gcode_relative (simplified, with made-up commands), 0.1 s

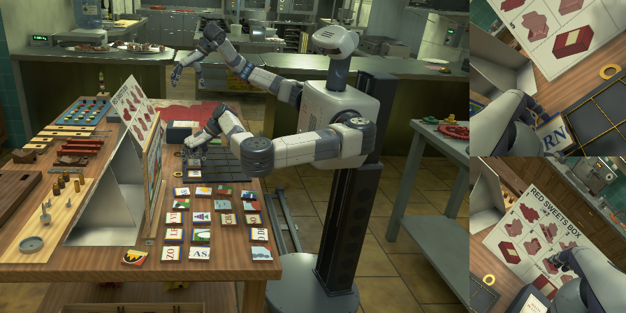R 534 -323 283, 0 0 -100, 100 0 0, 96, tips 15 -12 123, 21 106 124, 4 106 125, -13 107 122, -28 104 102. L 544 -92 42, 4 0 -100, -100 9 -4, 33, tips 15 -14 124, 14 -77 125, 6 -45 63, -10 -43 56, -22 -42 51. Base. Camera 718 1161 667, -24 -87 -43, -97 23 6

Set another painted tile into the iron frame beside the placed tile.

T2 G91 G1 X0.1 Y-0.4 Z-4.2 A-0.4 B-0.5 C-0.5 S17.7
